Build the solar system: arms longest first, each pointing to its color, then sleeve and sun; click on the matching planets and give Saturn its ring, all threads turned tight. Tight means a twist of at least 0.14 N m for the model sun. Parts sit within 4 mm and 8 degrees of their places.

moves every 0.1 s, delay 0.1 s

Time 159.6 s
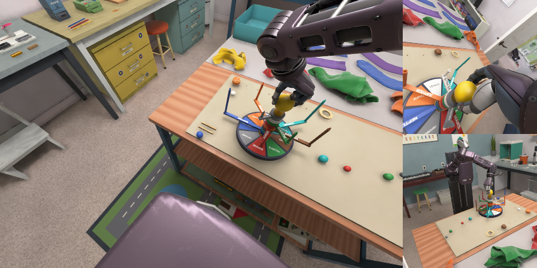C558 R563575326500600499599500483045t513510604i520567605m506567606r492535547l482534543e555501272

hold
hold
hold
R499501499t500510499i500496500m500495499
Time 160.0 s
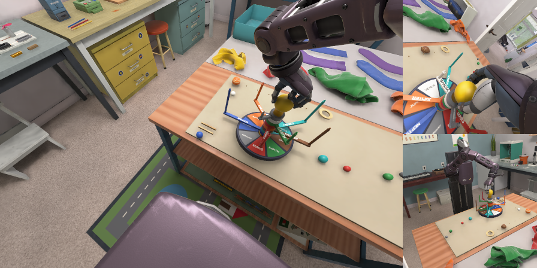C558 R563575326500600499597500478045t513510604i520567605m505568606r492535547l482534543e554502272

R499501499500496500500t499500500i500499500m500499500
R499502498500477500500t500498500i500502500m500502500e524496489
R499502498500455501500t500496500i500504500m500504500e547497479
R499501499501443501500t500492500i500509500m500509500r500500501l500500501
R499500500501441501500r500498503l501498502e551499469
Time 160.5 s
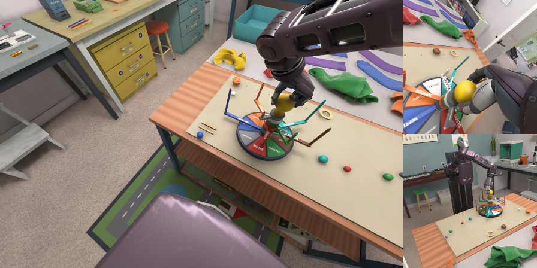C558 R563575326500600499598500518052t513507604i520571605m506571606r492535547l482534543e568500266

R498500500500441501500t500496500i500504500m500504500r500499505l500499504e558512469
R499501500500440501500t500505500i500496500m500496499r500499507l501499506e564527467
R501501500500441500500t500505500l500500505
R501501499501446500500t500505500i500496500m500495500
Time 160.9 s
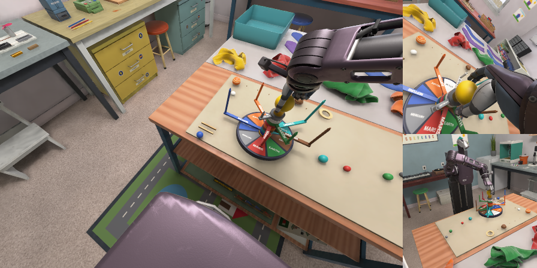C558 R562575326500600499554501584058t513504605i520574606m506574605r492534553l482533548e590508254

R499501500501464500500t500505500i500496500m500495500
R499501500501489501500i500495500m500495500
R498501500500520500500t500504500m500498500
R498501500499539500500t500504500i500501500m500501500e477485518
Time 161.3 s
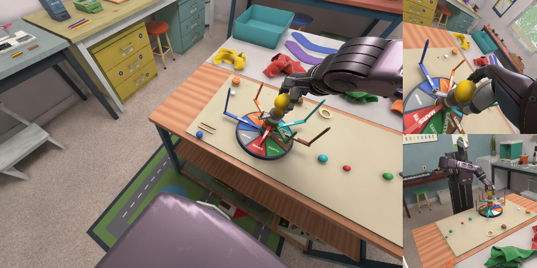C558 R563575326500600500518500598048t513509605i520570606m506570605r492534555l482533550e594511250

R498501500500533500500t500506500i499498500m500497500
Rt501512499i499494500m500492499r500500498l500500498
R500501499500504500500t502517497i499490499m500489498l501500498
Rr500500497
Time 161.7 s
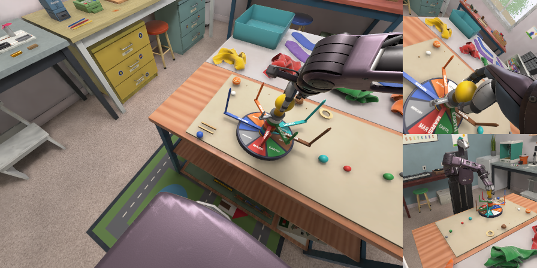C558 R563575326500600500551500586046t512511605i520569606m506569606r492534554l482533549e590508255

Rt502518497i499490499m499488498l501501498
R499501500500512499500r500500498
R499501500500533500500r500500498l500500498e475491519
R498501500500539500500t500519497m500490498r500500498l500500498e469487521
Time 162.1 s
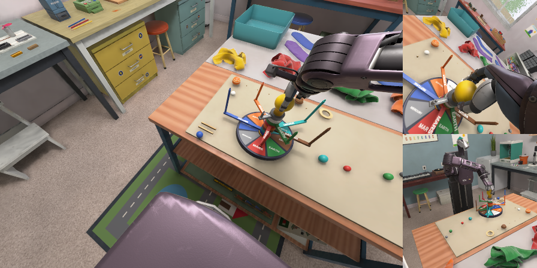C558 R563575326500600500560500580045t514511604i520568605m505568606r492534552l483534547e585507258

R498501500500524499500
Rr500500498l500500498
hold
R499501499500500500500
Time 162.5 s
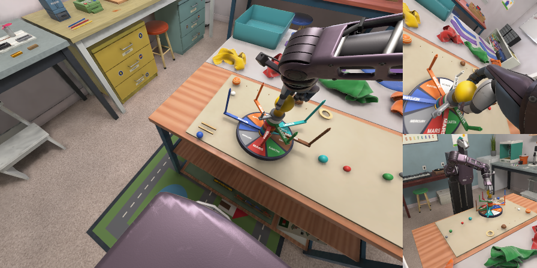C558 R563575326500600500581500559045t512511604i520568605m505568606r492534549l482534545e580505261

Rr500501499l500501499
R499501499500504500500e495496500
R499501499500522500500e474489510
R499501500500539500500e461490519
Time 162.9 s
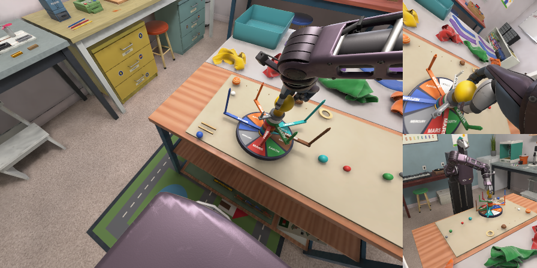C558 R563575326499600500587501549045t513511604i520568605m505568606r492534548l482535544e576503263

R498500500500533499500r499501499l500501499
hold
hold
hold
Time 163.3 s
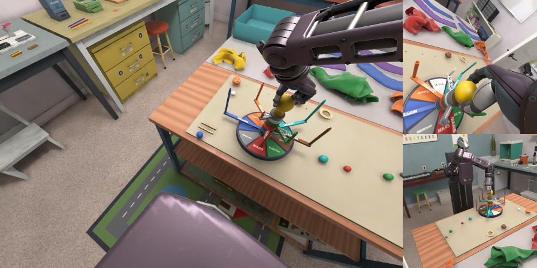C558 R563575326500600500598500522045t511511604i520568605m505569606r491535547l482535543e569503267

Rt504518497m500489497r500501499
R499501499500501500500
R499501499500508500500
R499502499500515500500e489501507
R499502499500519500500e480497508
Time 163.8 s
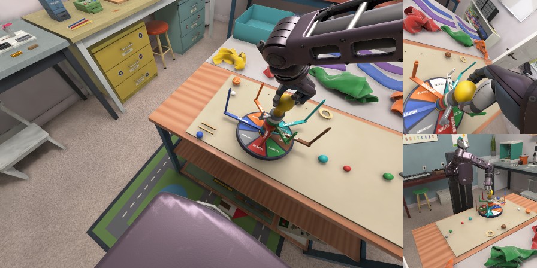C558 R563575326500600500599500516045t512511604i520568605m506568605r491536547l482536543e567503268

R499502499500519500500e477496508
R499502499500513499500
hold
Rt507518497
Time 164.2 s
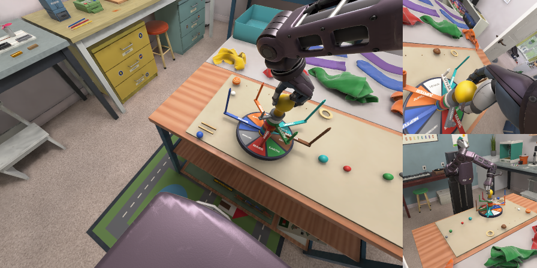C558 R563575326500600500600500495044t510512604i521568605m506569605r491536547l482536543e562502270

hold
hold
Rt504509499i499495499m499495499
R499503499500497500500t499500500i500499500m500499500
R500503499500480500500t500498500i500502500m500502500e521501491
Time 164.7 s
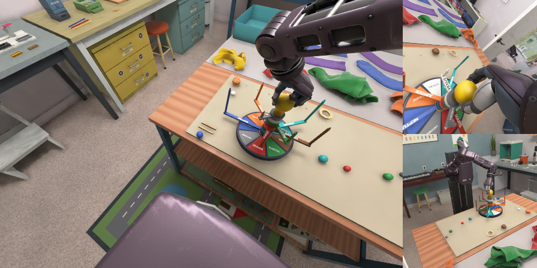C558 R563576326500600500600500496045t510511604i521568605m506569605r491536547l482536543e562502270

R500502499500461500500t500496500i500504500m500504500
R500502500500450501500t501491500i500509500m500509500r500500501l500500501
R499500499500446500500t502491500i499507500m500507500r500498505l501498503e542499472
R498500499500446500500t502494500i499504500m500504500r500499504l501498505e550511470
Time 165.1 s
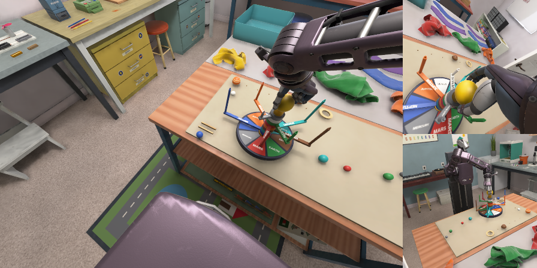C558 R563576326500600499584500554061t511503604i521576606m506577605r491535548l482535544e576502262

R499501499500446500500t502505500i499496500m499495500r500498507l501498506
R500501500500447501500t501506500m499495500l500499505
R499500500501451501500t501506500i500496500m500495500e531513473
R499500500501467500500t500505500i500496500m500495500l500500501
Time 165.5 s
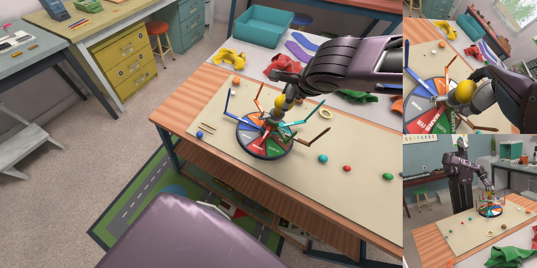C558 R562576326500600499526501597054t513506604i520573605m505572605r491533555l482533550e592508251

R499501500501489500500t500505500i500496500m500495500
R499501501500513500500t500505500i500495500m500498500
R498501500500528500500t500501500i500500499
R498500500500523500500t501508500i499498500m500497499l500500499
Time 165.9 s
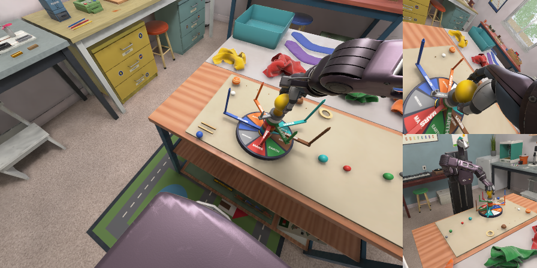C558 R563576326500600500532500595048t512509604i520570605m505570605r491533555l482533550e592508252

R499500500500511500500t502515499i499494500m500493499r500500498l501500498
Rt502519497i499491500m500490498
Rt503518497r500500497l501500498
R499501500t503519497i499491499m499489498l501500498
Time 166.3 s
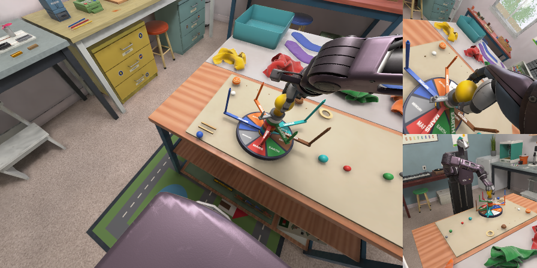C558 R563576326500600500541500591046t512511604i520569605m506569605r492533553l483533548e590507253

R499502500500504500500t503526495i499487499m499486497r500500498
R499502500500512500500t503527493i499487498m499485496r500500498l500500498
R499502500500518500500t503529493i499486498m500485496r500500498l500500498e487492509
R499503499500520499500t505528493i498486498r500500498
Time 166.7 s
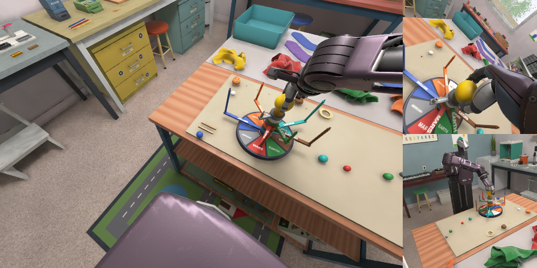C558 R563576326499600500553500585044t509512604i521568605m506569605r492533551l482533546e588506255

R500502499500516499500
Rt509528493m498484496r500501498l500501498
R501502499500503500500
Rt512528493
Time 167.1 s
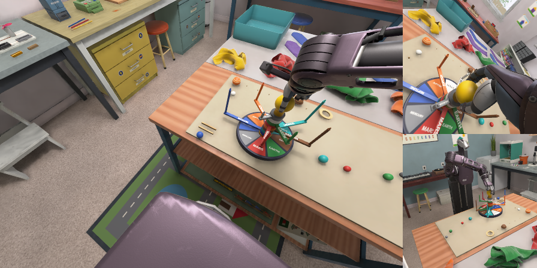C558 R563576326500600500564500577044t508512604i521568605m506569605r492534548l482534544e585505257

hold
R500502499500503500500
R500502499500509500500t512528493r500501499l500501499
R500502499500515500500
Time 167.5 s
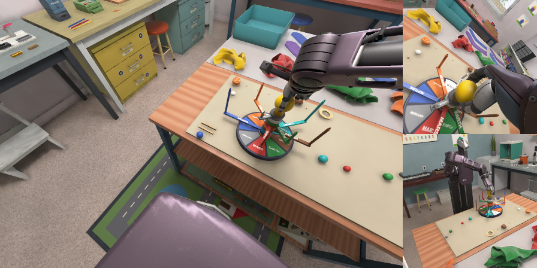C558 R563576326500600500567500574044t509512604i521568605m506569605r492534548l482534543e584505258

R500502499500512499500
Rt513529493i496486498r500501499
R500502500500503500500
Rt515529492r499501500
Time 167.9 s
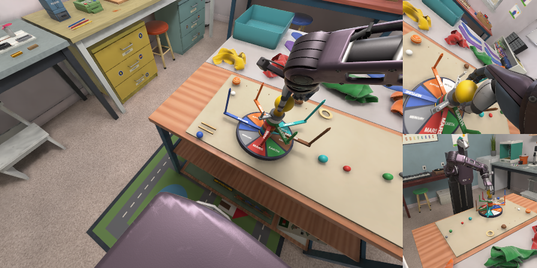C558 R563576326500600500574500568044t508512604i522568605m505569605r492535547l482535542e582505260

hold
Rt508515498i497493499m499492499
Rt499500500i501500500m500500501r501500500
Rt500498500i500502500m500502500
Rt500496500i500504500m500504500
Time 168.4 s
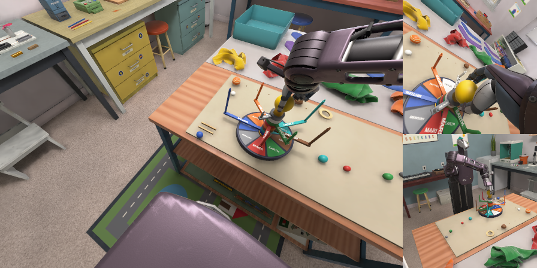C558 R563576326500600500574500567047t507510604i523569605m505570606r492536547l482535542e582505260

Rt502490500i499509500m500510500r500500501l500500501
Rt504490500i498508500m500507500r500499504l500499502
Rt504495500i498503500m500502500r499499503l500498505
Rt503500500r499499505l500499503
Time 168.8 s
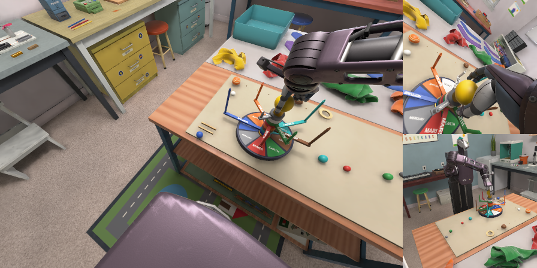C558 R563576326500600500575500566064t511501604i521577606m505577606r492535550l482534545e582505260

R498496500t502506501i499496500m500495500r500499506l501499505
R498487500i499496500
R499480499500497500500t500502500i499500500m500500499
R499481499500494500500t500508500i500498500m500497499r500500499
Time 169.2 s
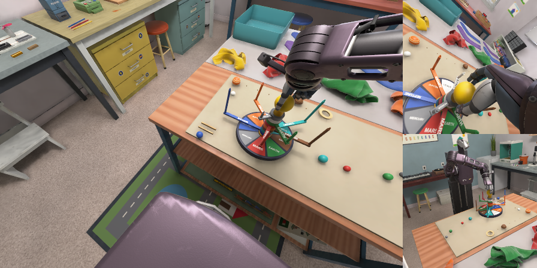C558 R563572326500600500574500567055t513506605i520574606m505573605r492534556l482533549e582504258

R499484499500492500500t500501500m500499500r499500500e502490488
R499486500500492500500t500507500i500495500m500495500r500500499
R499488500500493500500t500498500i500499500m500500501r500500501
Rm500501500
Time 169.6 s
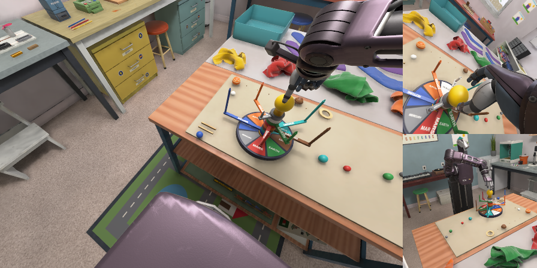C558 R563565326500600500566500575047t513510605i520570606m505570605r492534555l482533550e583501254

hold
hold
R499501500
B500501501
B503508507
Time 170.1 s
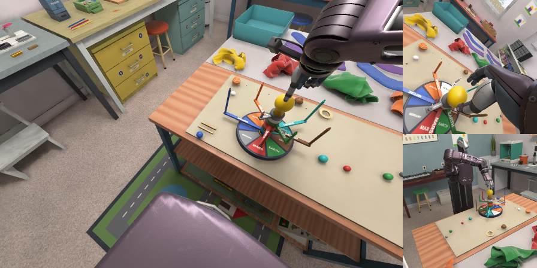C558 R563565326500600500566500575052t512507605i520571606m505572605r492534556l482533550e584501254

B508522517
B514537528
B517548536
B518552539
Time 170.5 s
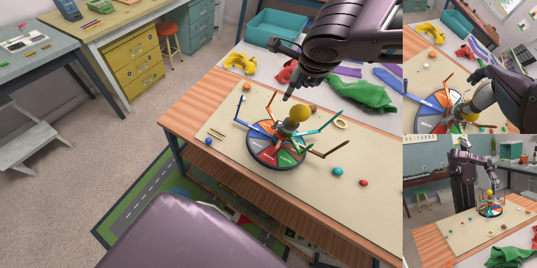C558 R562565327500600500566500575052t512507605i520571606m505572605r492534556l482533550e583501255

B517551538
B515542532
B510528522
B504511510
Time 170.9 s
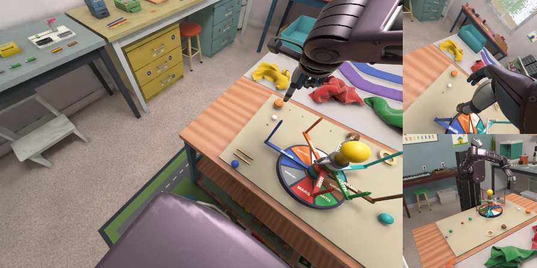C558 R563565326500600499566501575052t512507605i520571606m505572605r492534556l482533550e585500252

R502500495501500500500
hold
hold
hold
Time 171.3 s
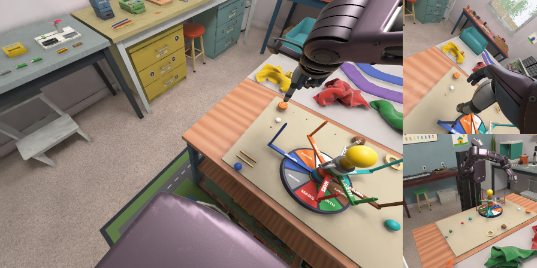C558 R563565326500600500566500575052t512507605i520571606m505572605r492534556l482533550e583501255

R498501502
hold
hold
hold
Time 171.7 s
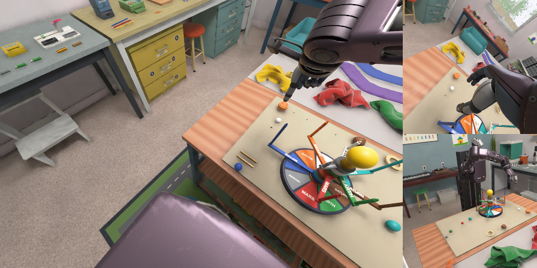C558 R563565326500600500566500575052t513507605i520571606m505572605r492534556l482533550e584501254

hold
R504509507500499500500
R510518514500497500500
R518529523500495500500
R523536530500493500500
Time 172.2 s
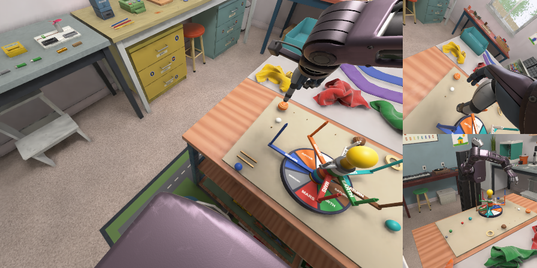C558 R566569330500600500564500577052t512507605i520571606m505572605r492534556l482533550e586506257

R526541534500492500500e512542518
R526542534501492500500e510545518
R526541534501493499500e508549516
R526541534501493499500
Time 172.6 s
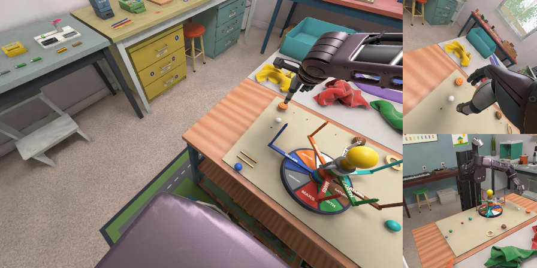C558 R576585343499600499555501583052t512507605i520572606m505572605r492534556l482533550e589524264

R526542534501493500500
R526540533501493500500
R521532528501494500500
R515524520501495499500
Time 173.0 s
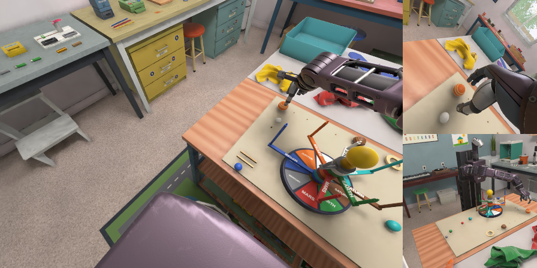C558 R587601356499600499547501588052t512507605i520572606m505572605r492534556l482533550e585541272

R507513511
R502505504
hold
hold
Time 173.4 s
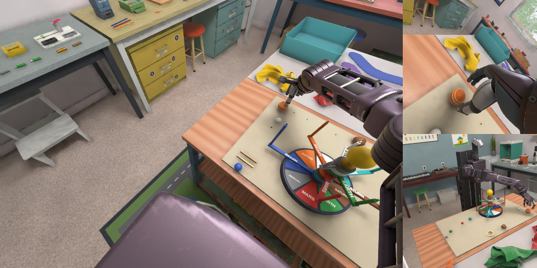C558 R590606360500600500544500590052t512507605i520572606m505572605r492534556l482533550e583546274

hold
R499507499
R499514499
R499520499
R499520500t500503500i500496500m500495500
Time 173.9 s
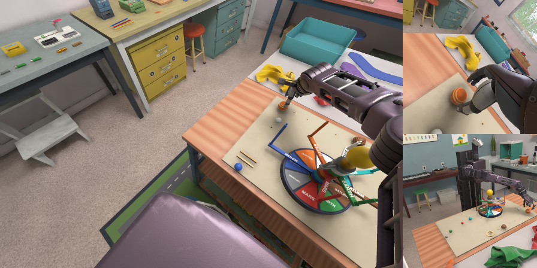C558 R590609360500600500544500590052t512507605i520572606m505572605r492534556l482533550e583549274

R498517500
R498512500t500503500i500495500m500495500
R498507499t500504500i500495500m500495500
R499503500i500495500m500495500
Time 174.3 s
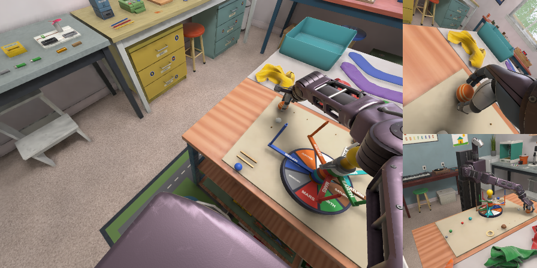C558 R590615360500600500544500590044t513510605i520567606m505567605r492534556l482533550e582552274

Rt500504500i500495500m500495500
Rt500504500i500495500m500495500
Rt500504500i500494500m500495500
Rt500501500i500499500m501500500
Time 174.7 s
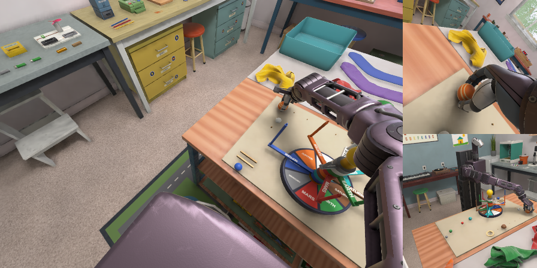C558 R590616360500600500544500590036t513513605i520561606m505561605r492534556l482533550e582552274

Rt500508499i500497499m500498499r500500499
Rt501515497i499495498m500495498r500500497l500500498
Rt501519496i499492498m500492497
R499495499t502517496
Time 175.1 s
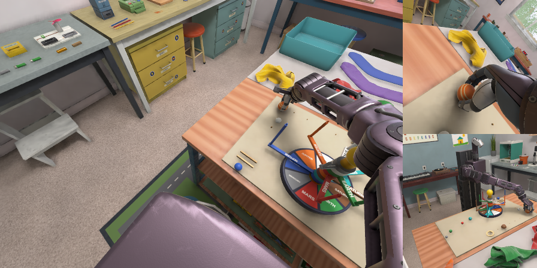C558 R590616360500600500544500590033t513515605i520561605m505561605r492534554l482533549e582552274

R499486497t501517496i499490498m500491497r500500498l501500498e505483498
R500475490500502500500r500500498e514474491
R501467479500505500500r500500498l501500498e522464482
R502461468500508500500
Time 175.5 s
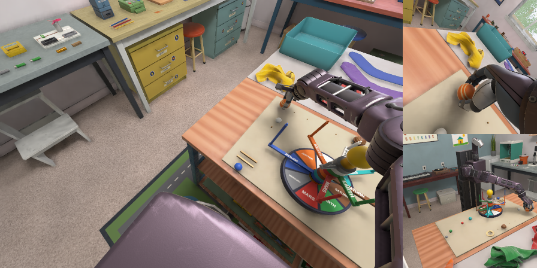C558 R590609358500600500546500589033t513515604i520560605m505561605r492534552l483533547e587544271

R502461461500509500500r500500498l500500498
R502461459500509500500
R502461459499509500500
R502461459499510500500t502518496r500501498l500501499e514464468
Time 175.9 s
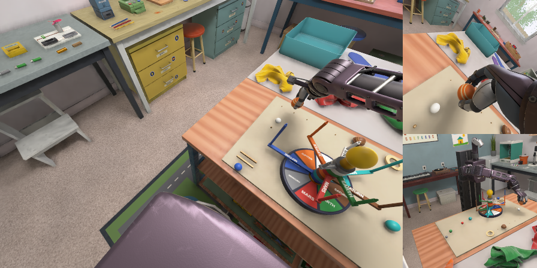C558 R591593343500600501556499583033t513515604i520560605m505560605r492533550l483533545e596529258

R501462459499510500500e511465467
R501465457499510500500e510469465
R501468454499509500500e510474463
R501475458499508500500r499501499l500501499e509480465
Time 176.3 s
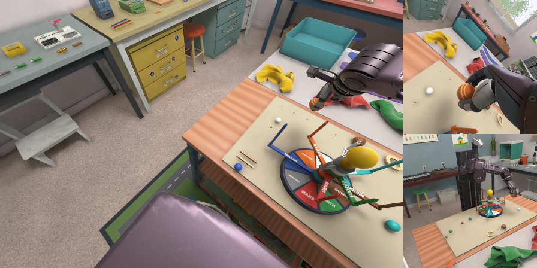C558 R592578326500600501567499574033t513515604i520560605m505560605r492534548l482534544e601517245

R501483465499506500500e507486471
R500492477e504491481
R499497490499501500500
R499500498
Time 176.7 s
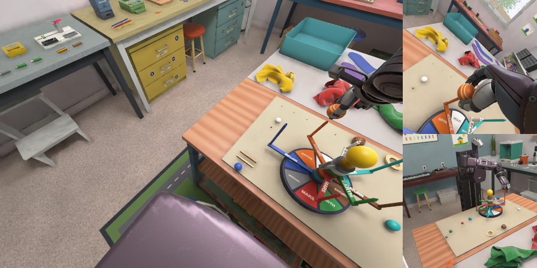C558 R593572314500600501572499570033t513515604i520560605m505560605r491535547l482535543e603513237

hold
hold
R500506501
R501511501
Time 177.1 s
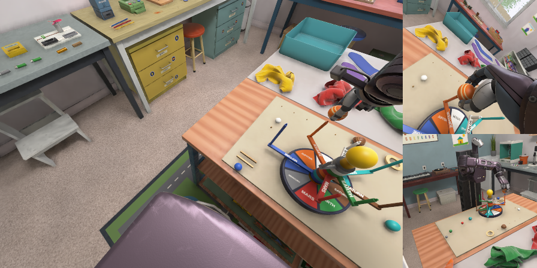C558 R593572314500600500572500570033t513515604i520560605m505560605r491535547l482535543e603513237

R500513501
R499511500500501501500
R499509500
R499508500500500500500
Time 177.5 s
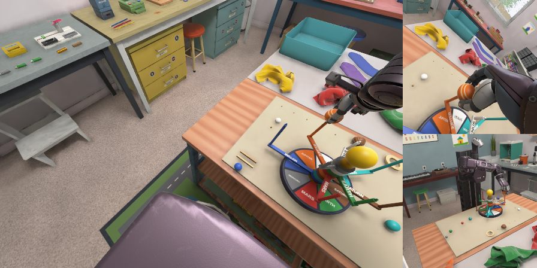C558 R593577314499600500572500569033t513515604i520560605m505560605r491535547l482535543e604516238

hold
hold
hold
R499502500t501509498i500495499m500496499
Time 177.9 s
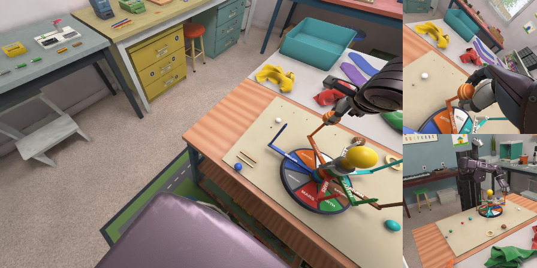C558 R593578314500600500572500569033t513515604i520560605m505560605r491535547l482535543e604516238

Rt501500500i500499500m500499500
Rt500498500i500502500m500502500
Rt500496500i500504500m500504500
Rt499496500i500507500m500507500r500500501l500500501
Rl501498502
